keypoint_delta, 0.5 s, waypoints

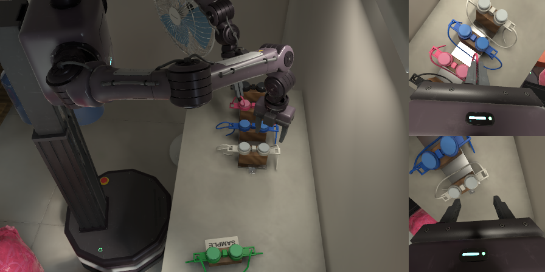R 200 879 768, 0 100 0, 87 0 -49, 70. L 118 902 977, 22 86 -45, -90 0 -43, 3. Base. Camera 1057, 0 76 65, 100 1 0

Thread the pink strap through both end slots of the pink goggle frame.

R500500499 L493545512504501502496501498 B500500500
